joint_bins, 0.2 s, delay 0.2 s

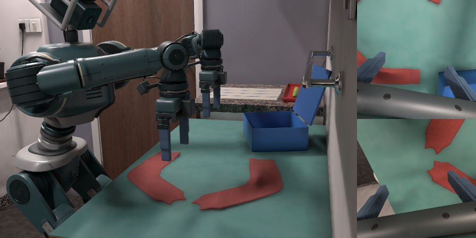R joints 106 55 -96 92 -81 97 -143, 487 -308 171, 0 0 -100, 0 100 0, 110. L joints 101 20 -87 85 -80 97 -113, 478 49 179, 0 0 -100, 0 100 0, 110. Torso joints 311. Base. Camera 801 -1139 469, -33 91 -25, 94 33 -4

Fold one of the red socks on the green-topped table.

125 123 127 126 127 125 146 154 125 126 126 116 124 126 122 152 128 128 128 128
